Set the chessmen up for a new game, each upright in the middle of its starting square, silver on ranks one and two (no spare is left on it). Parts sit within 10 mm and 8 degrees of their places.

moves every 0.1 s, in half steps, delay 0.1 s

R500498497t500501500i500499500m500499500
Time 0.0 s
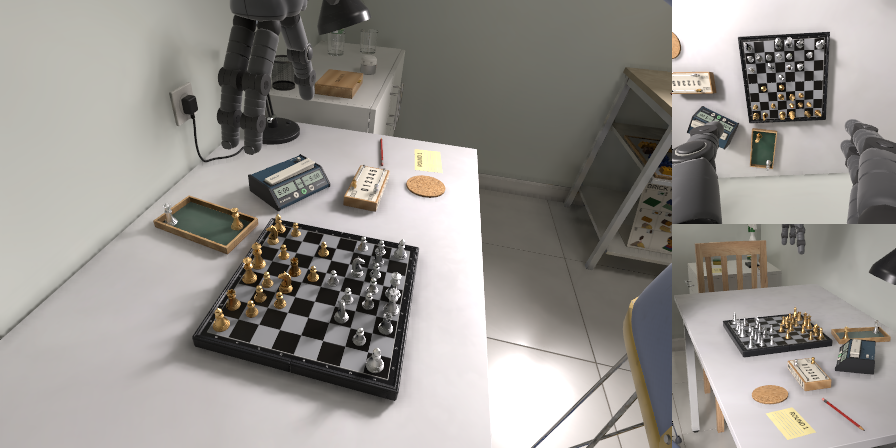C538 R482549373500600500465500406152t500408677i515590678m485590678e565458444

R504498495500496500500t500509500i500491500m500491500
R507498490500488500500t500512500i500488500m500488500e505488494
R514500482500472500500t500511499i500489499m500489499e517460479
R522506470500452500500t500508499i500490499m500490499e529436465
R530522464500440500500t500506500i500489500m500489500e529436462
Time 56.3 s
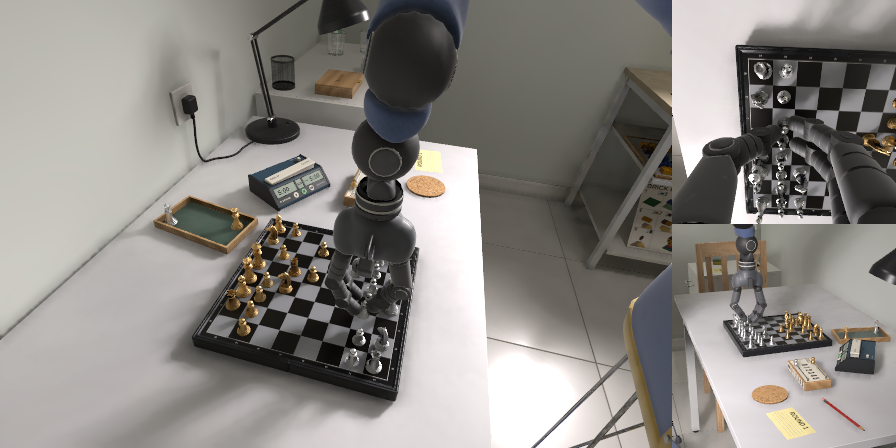C538 R516616350500600500404500528008t500486677i515513679m485519678e545466432

R503514498
R503520498
R503520498
R502514499
R500506497
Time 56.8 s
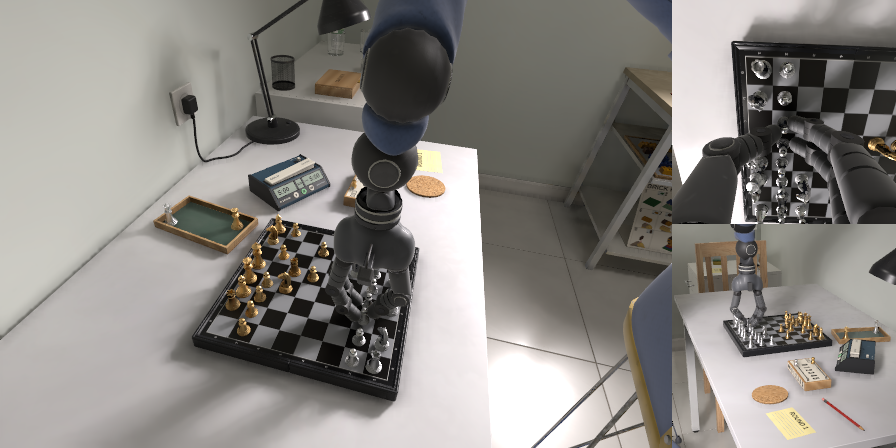C538 R516620350500600500404500528008t500486677i515513679m485519678e543470432

hold
hold
R502498499
hold
Rt500498500i500502500
hold
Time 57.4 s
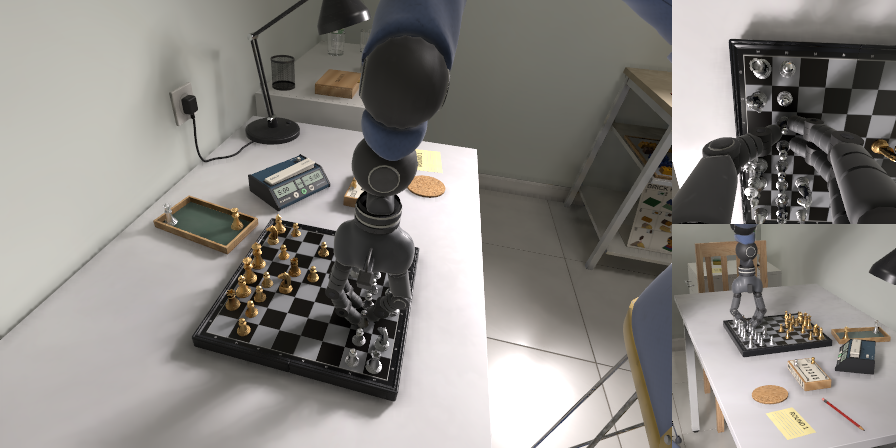C538 R516621350500600500404500528008t500486677i515513679m485519678e543471432

hold
Rt500498500i500502500
Rt500498499
Ri500502500
Rt500498500i500502500
Rt500498500
Rt500498500i500502500
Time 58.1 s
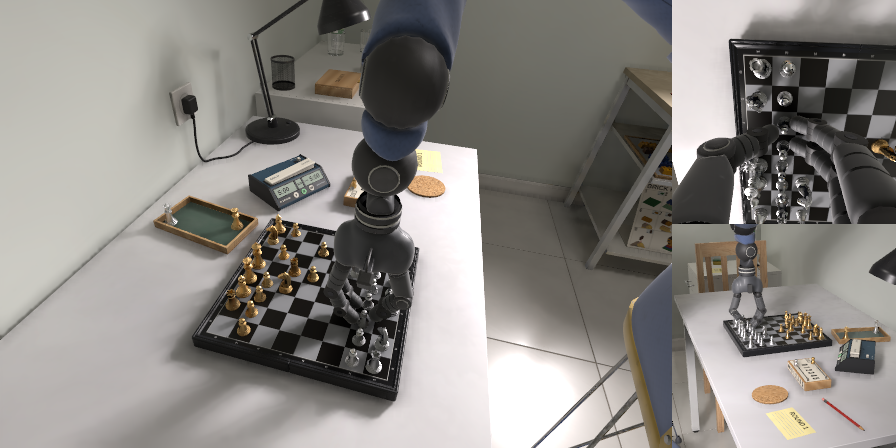C538 R516621350500600500404500528015t500481677i515518679m485519678e543471432

hold
Ri500501499
Ri500500499
hold
R500494497
R502478499
R504458502500504500500e529472511
R509438511500520500500e546460520
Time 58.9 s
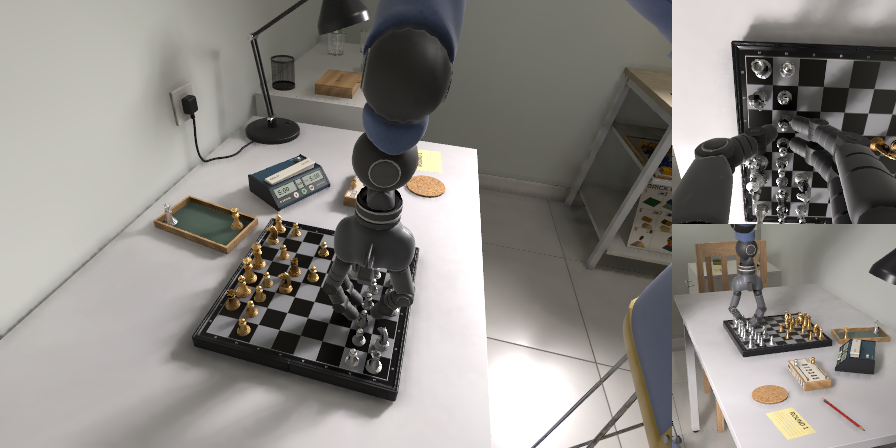C538 R516618350500600500404500528016t500480677i515518678m485519678e544469433

R516432521500536500500e559460530
R522450531500550500500e559478540
R526474538500560500500e551496544
R527490542500566500500e547506545
R527498542502568499500e541510544
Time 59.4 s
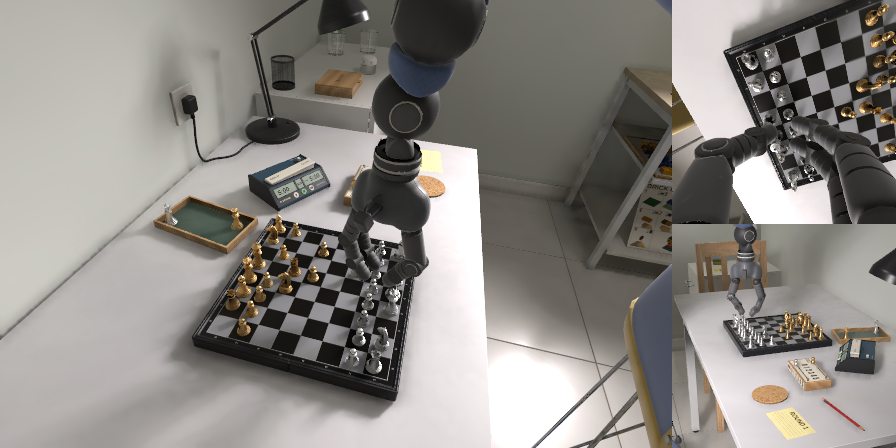C538 R521606358499600500425500566016t500480677i515518678m485519678e558461441

R529500541502566499500e540516542
R525498539502566499500e543512543
R525498539500566500500e546518543
R526498540500566500500e548546559
R526498540502566499500e546550560
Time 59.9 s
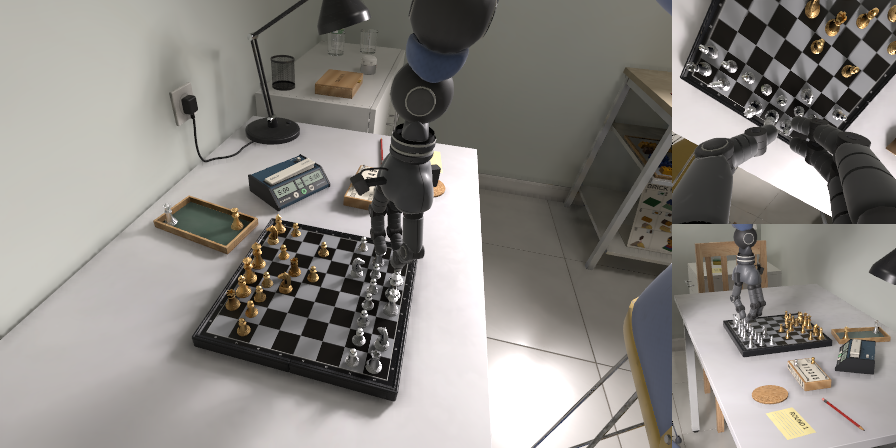C538 R528606370500600499479500598016t500480677i515518678m485519678e570464452

R523500540502566499500e547530545
R522498539503566500500e547516535
R524498537503566500500e550514535
R524498537502564499500e551514534
R521498537502558499500e549514531
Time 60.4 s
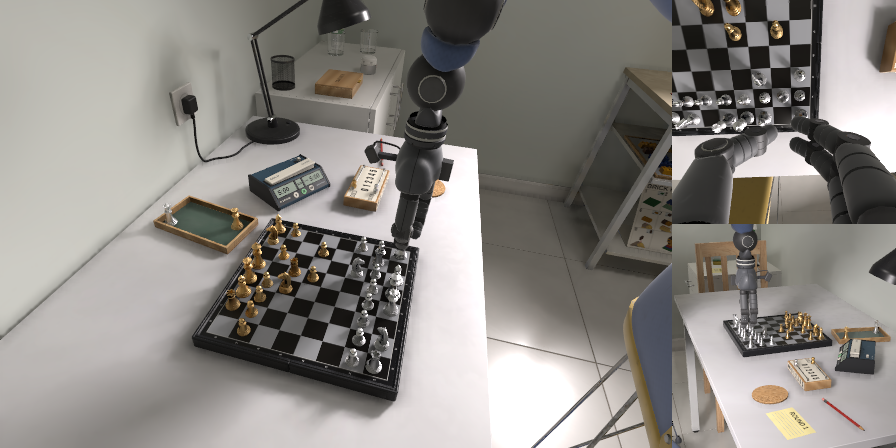C538 R535607382500600500541500591016t500480677i515519678m485519678e583472464

R515498529502544499500e538512524
R509498515500528500500
R504500505
R502500499503504500500
hold
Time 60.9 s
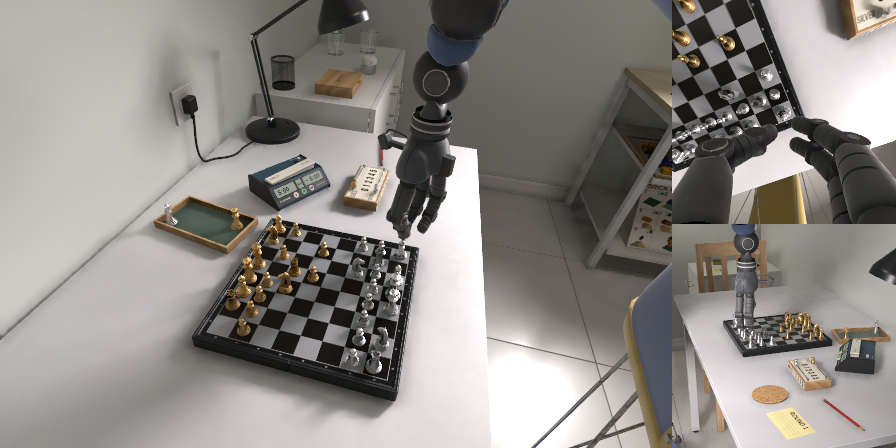C538 R537607388500600499566501575016t500480677i515519678m485519678e592474469

hold
hold
R499508498t500498500i500502500m500502500
R499520498e493542518
R499530498e491560525
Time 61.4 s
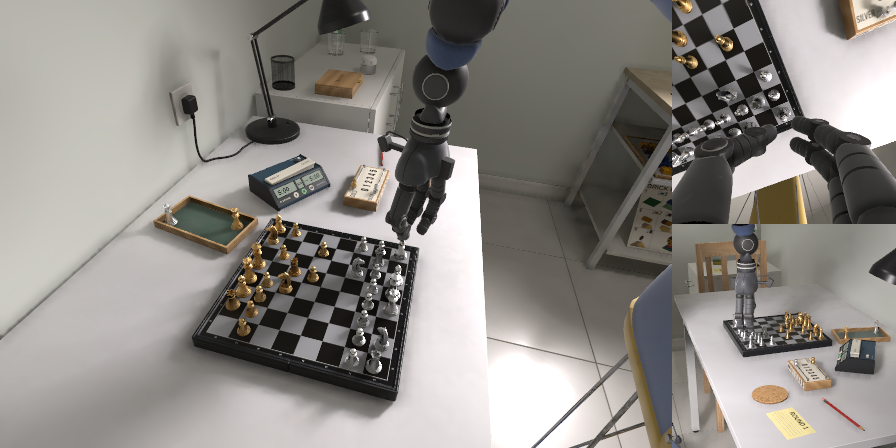C538 R537608388500600500566500575018t500479677i515519678m485519678e590475468

R500536500
R500534497
R502526496
R502516496
R503508498
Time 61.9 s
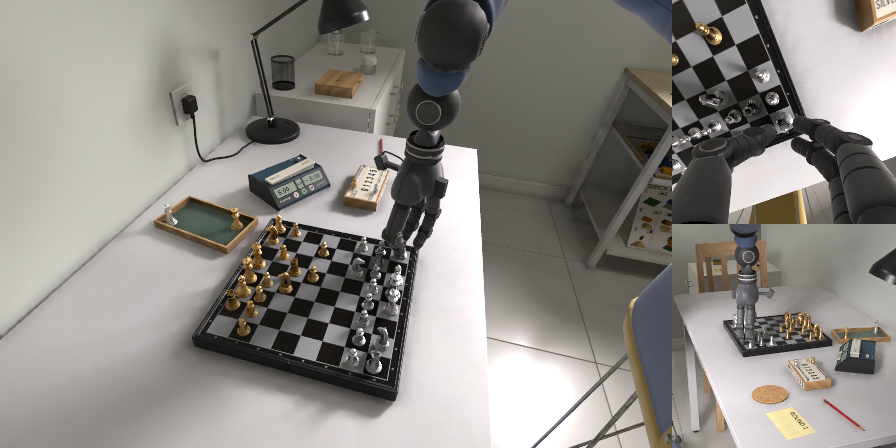C538 R537617388500600500566500575020t500478677i515520678m485521678e586485471

hold
R500498497
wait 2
Rt500502501i500498501m500498500
hold
Rt500502501
Rt500504500i500498500
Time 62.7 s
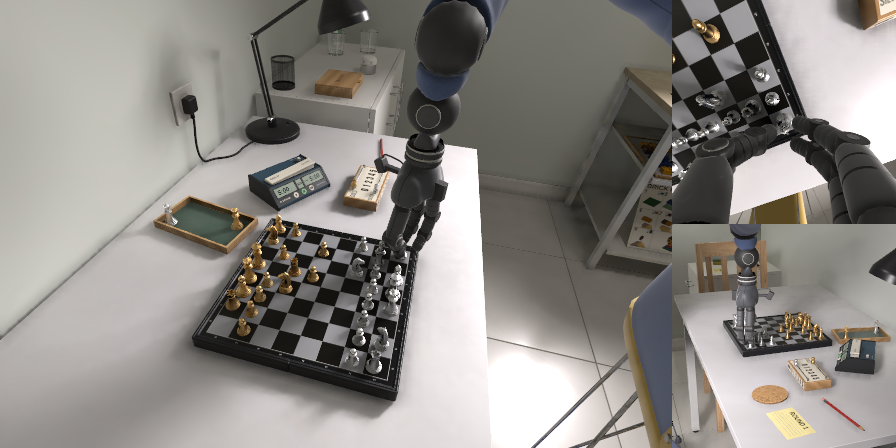C538 R537618388500600500566500575017t500480678i515519679m485519678e585486471

Rt500504499i500497500
Rt500505499
Ri500497500
Ri500497499
Ri500497499
hold
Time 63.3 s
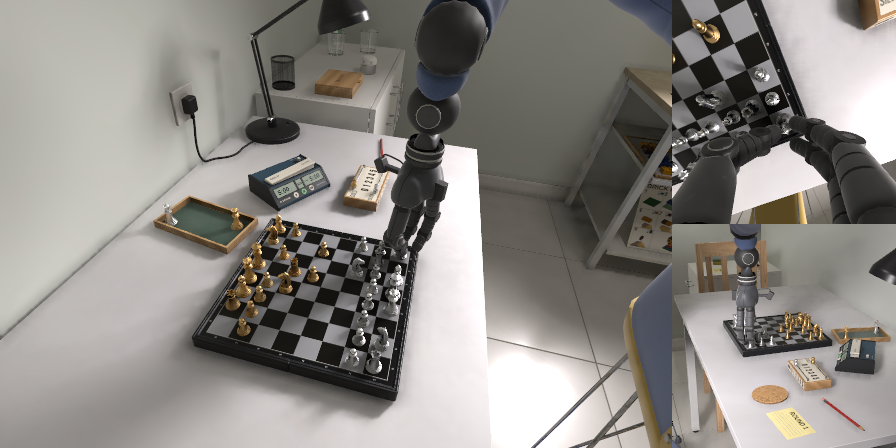C538 R537618388500600500566500575008t500485677i515514678m485519678e585486471

Ri500497500
hold
R500494497t500502499i500497499
R498476491500504500500i500497499
R497456480500510500500t500503499
R489436456500522500500e489454476
R482428433500536500500e468442459
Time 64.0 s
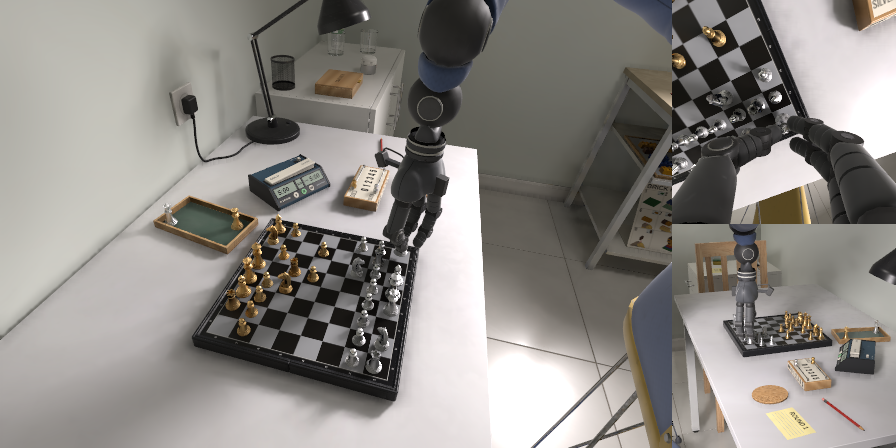C538 R536614386500600500569500573007t500486677i515513679m485519678e586483470

R475442418500546500500e445450449
R472466411499550498500e429466444
R471486409499552498500e419480441
R472496411500552500500e417488438
R475498411500552500500e422494441
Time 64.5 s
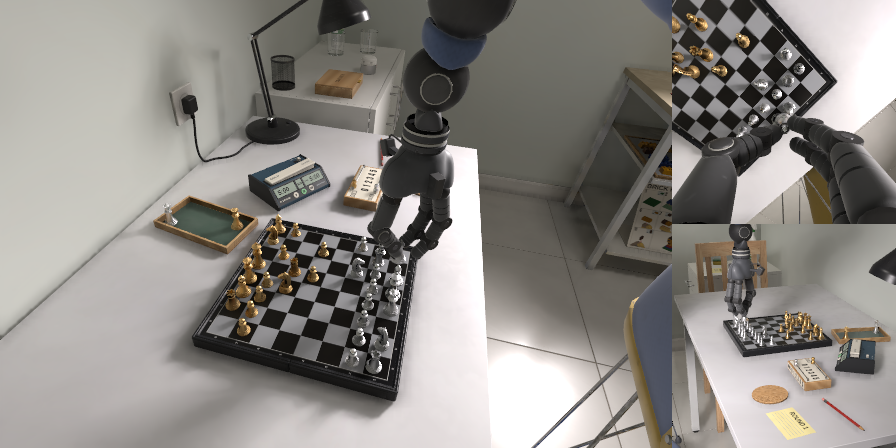C538 R530602365500600500592500538007t500486677i515513679m485519678e568470454

R477502414498550501500e429500441
R482518431498540501500e436514453
R487534450498528501500e446528469
R492544473498514501500e462538486
R498544491e476538498
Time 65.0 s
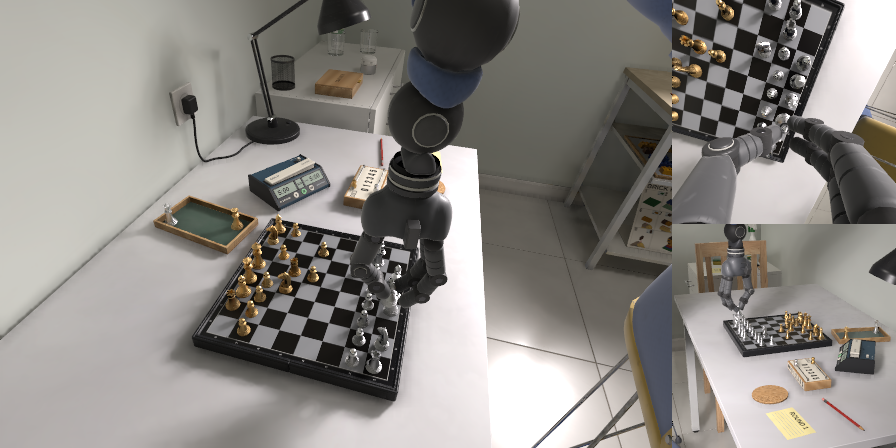C538 R524606345500600500600500499007t500486677i515513679m485519678e548470438

R500528497498502501500
hold
R503500498500500500500
hold
hold
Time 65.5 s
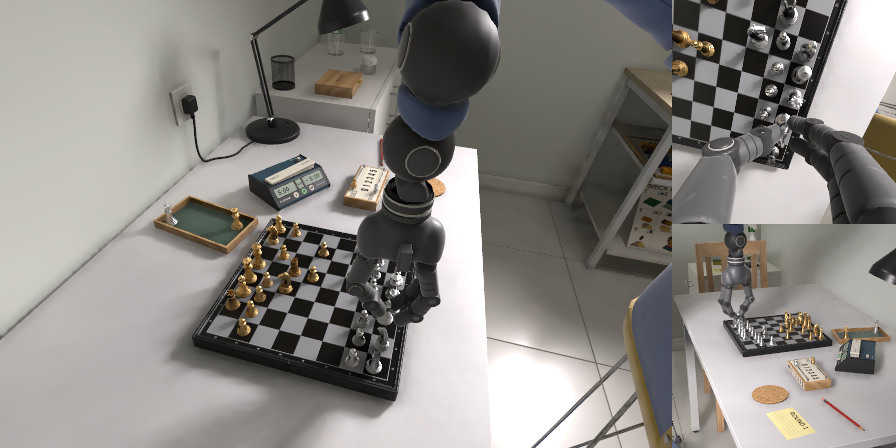C538 R523612344500600500600500496007t500486677i515513679m485519678e544475437

hold
R503498498500498500500
R506500498
R506506498500498500500
R503514498
R502520499
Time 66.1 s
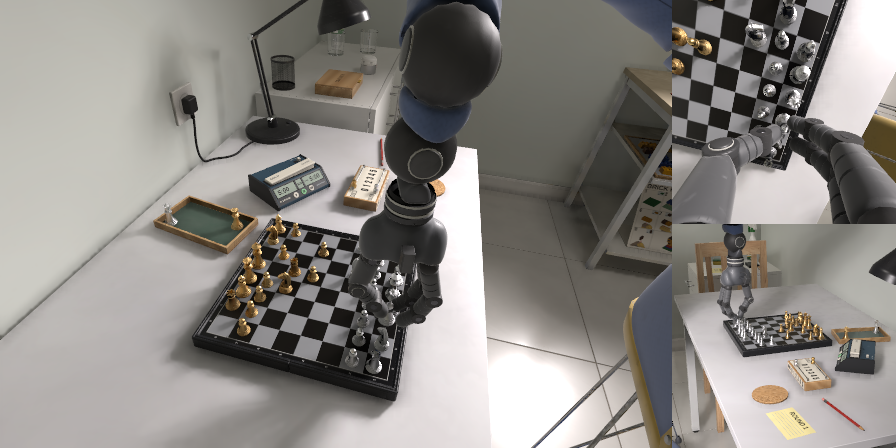C538 R524613344500600499600500498007t500486677i515513679m485519678e544476437

R502520499
R500512497
R500506497
hold
hold
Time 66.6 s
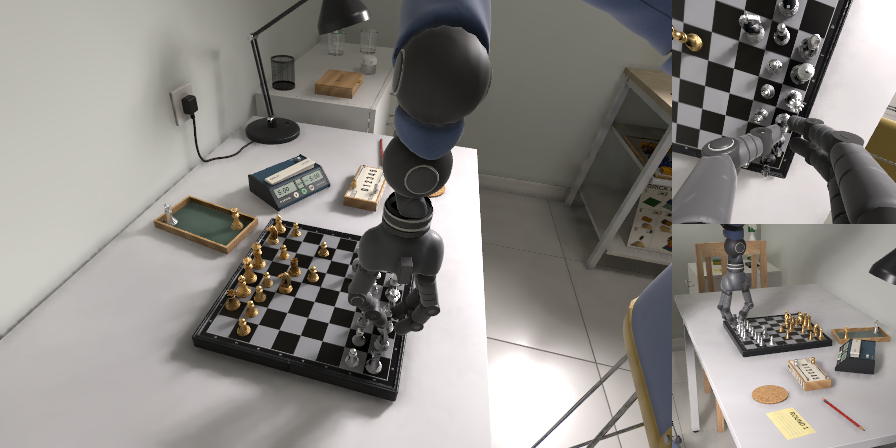C538 R524618344500600499600500498007t500486677i515513679m485519678e541480437

hold
Rt500498500i500502500
hold
hold
Rt500498500i500502500
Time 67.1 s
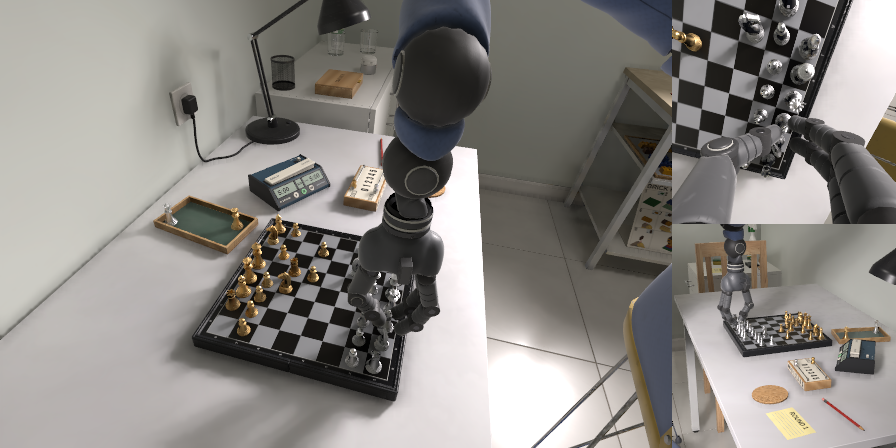C538 R524618344500600499600500498009t500485677i515515679m485519678e541480437

Rt500498500
Rt500497500i500502500
Rt500497500i500502500
hold
Ri500502500
hold
Ri500501499
hold
R502496496
R502482496
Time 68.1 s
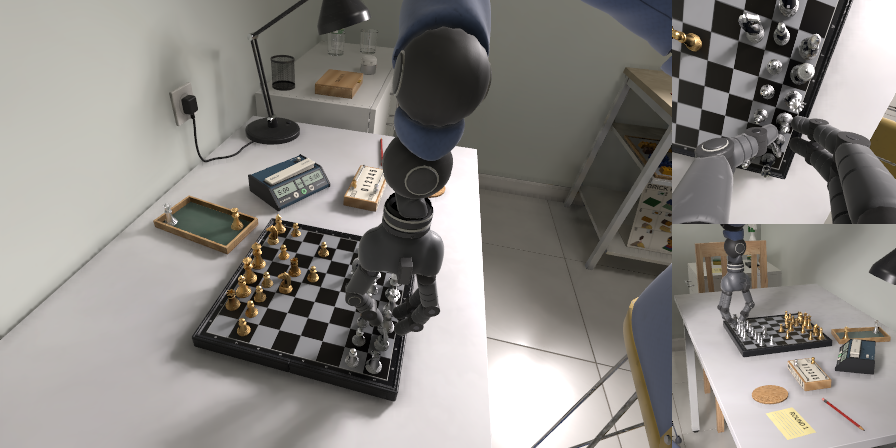C538 R524618344500600499600500498015t500480677i515519678m485519678e541480437

R502464499
R501450504e530464507
R501446514500498500500
R502458542500496500500
R502478572502494499500
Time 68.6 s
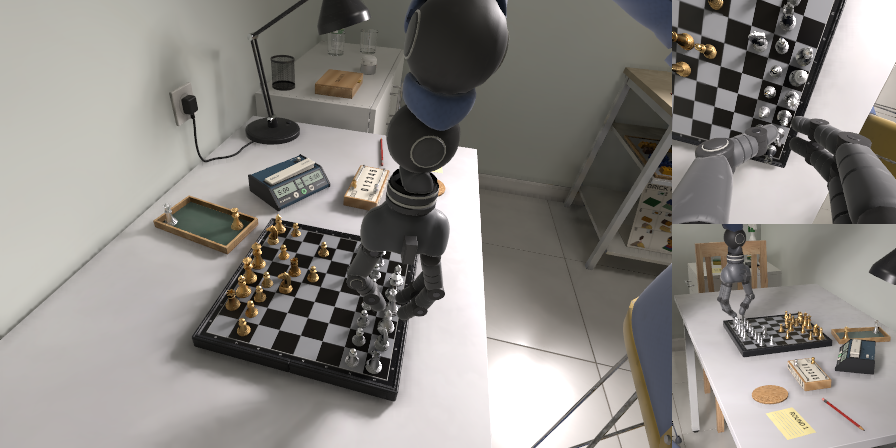C538 R524609346500600500600500498016t500480677i515519678m485519678e547473439

R502492592502494499500e578510571
R502498597500494500500e586512573
R503500596500494500500
R504500590503494500500
R502500569503494500500
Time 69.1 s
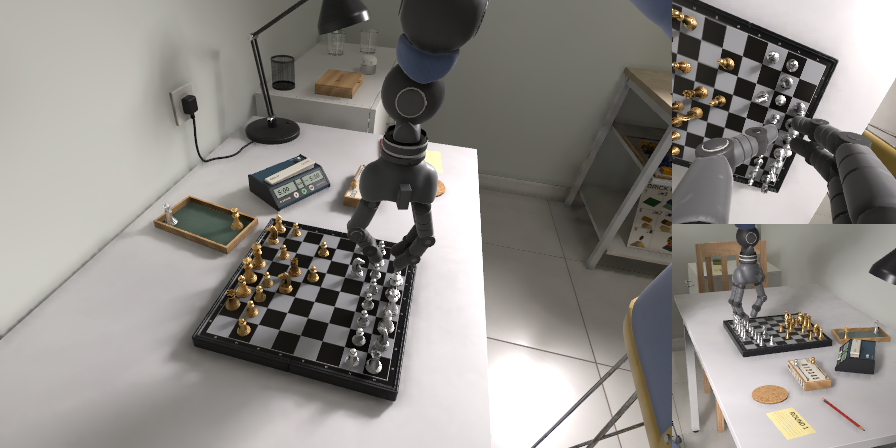C538 R525606370500600499600500504016t500480677i515519678m485519678e569475458

R501498544
R500500520
hold
R500500497
hold
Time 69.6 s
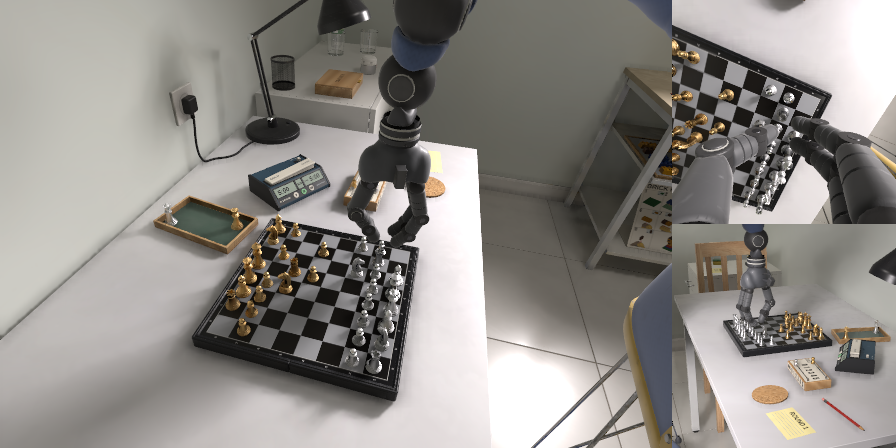C538 R525607381500600500600500507016t500480677i515519678m485519678e578478464

hold
hold
R500508497t500498500i500502500m500502500
R498520497e491512502
R498532497t500498500e487520503
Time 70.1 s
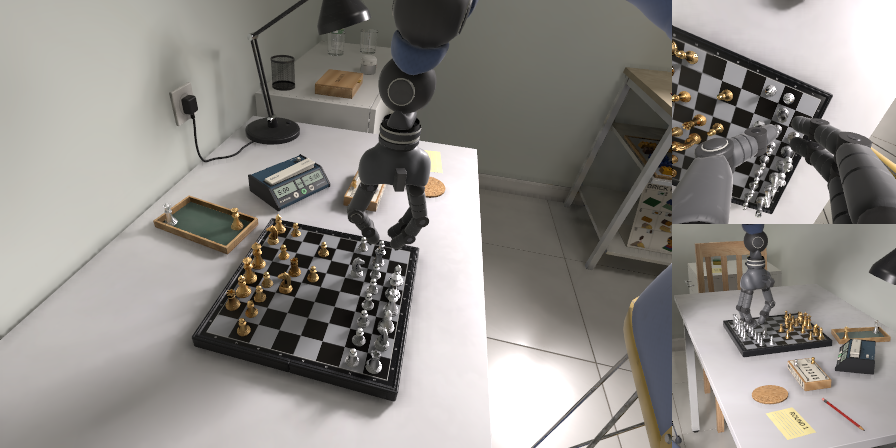C538 R525609381500600500600500507017t500479677i515520678m485519678e578478464

R500538497e486528505
R502536499e489528506
R502526499
R500516497
R502508496
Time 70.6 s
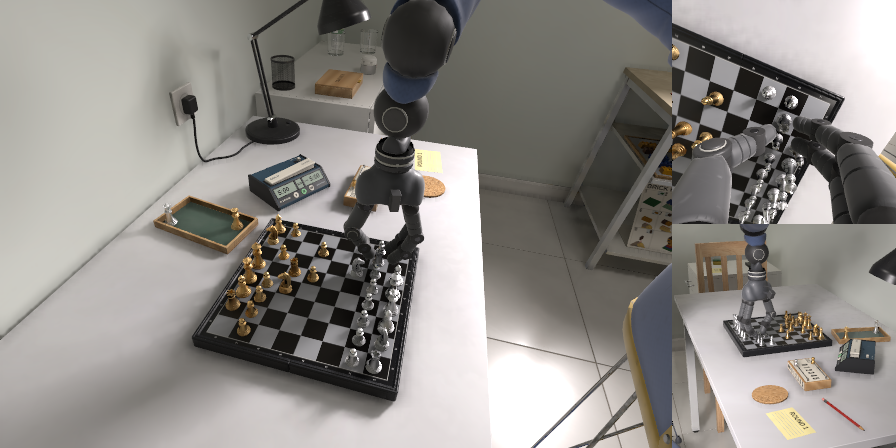C538 R524618381500600500600500507020t500478677i515521678m485521678e573483464

hold
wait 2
Rt500502501i500498501
hold
Rt500503500
Rt500504499i500498500
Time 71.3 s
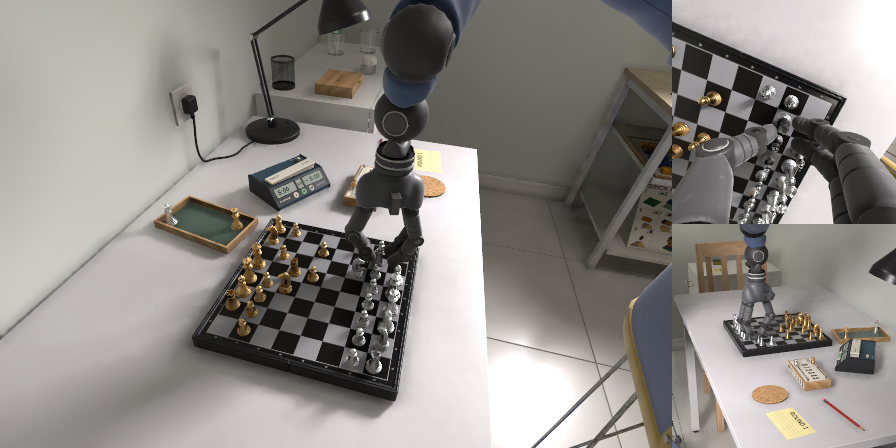C538 R524619381500600500600500507018t500480678i515519679m485521678e573484464

Rt500504499i500498500
Ri500498500
Ri500497500
Ri500497500
Ri500497500
Ri500497499
Ri500496499
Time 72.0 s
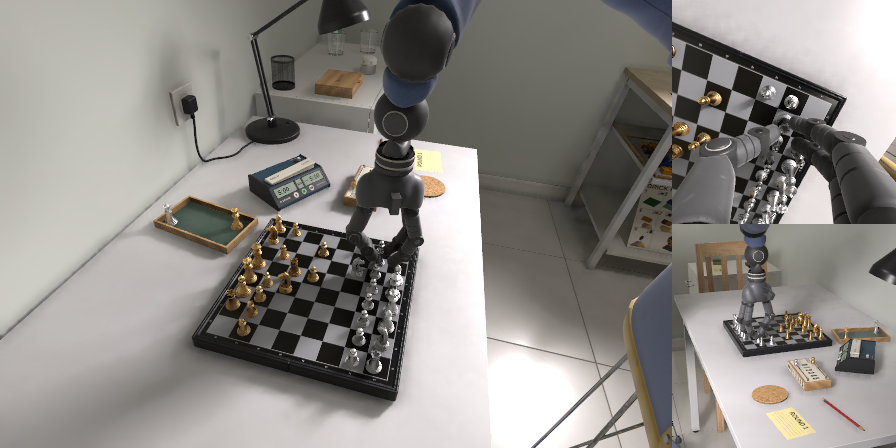C538 R524619381500600500600500507012t500484677i515515679m485521678e573484464

Ri500495498
Rt500501500
R502488499t500502500
R502478499
R502468499t500503499
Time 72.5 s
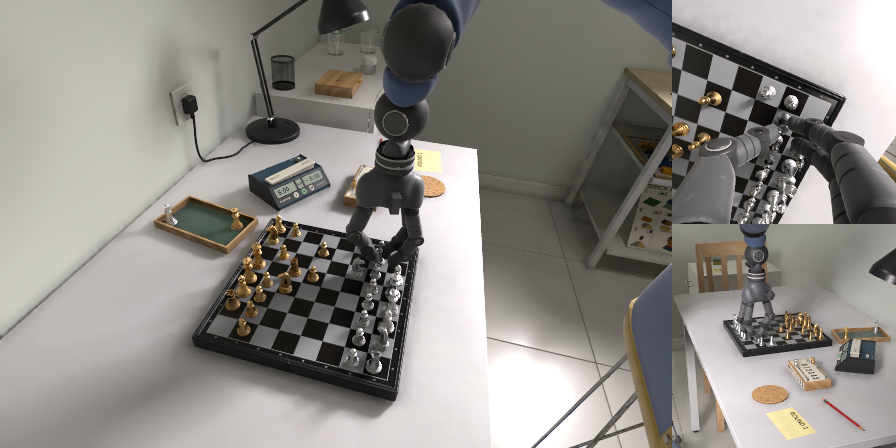C538 R524618381500600500600500507011t500483677i515513678m485521678e573484464

R504466499t500504499i500497500
R514474505500496500500
R529486511500494500500
R542498518500492500500e543504523
R549504521502490499500
